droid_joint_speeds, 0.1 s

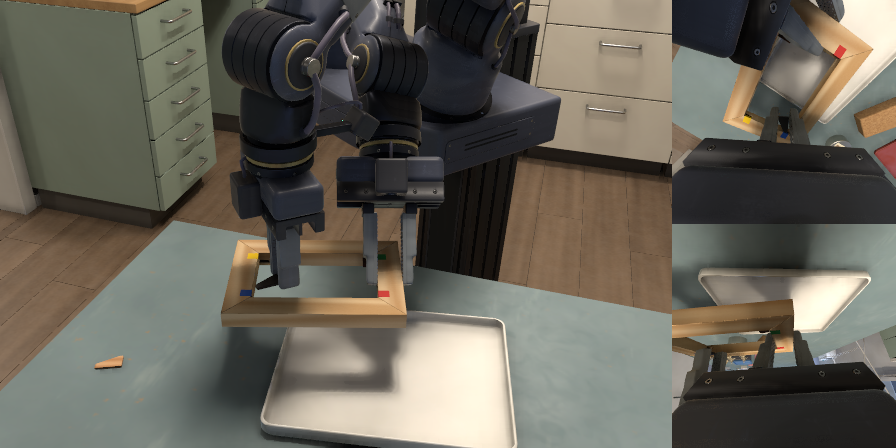R joints -60 87 8 44 -38 29 29, 398 469 893, 36 55 -76, -84 55 0, 25. L joints 20 35 -3 82 -20 57 -23, 496 420 907, 0 0 -100, 18 98 0, 15. Torso joints 516. Camera 761 927 1316, -46 -71 -53, -84 54 0

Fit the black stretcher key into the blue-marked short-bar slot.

[0.00, 0.00, 0.00, 0.00, 0.00, 0.00, 0.00, 1.00, 0.01, 0.06, -0.01, -0.04, 0.01, -0.03, 0.03, 1.00, 0.000]
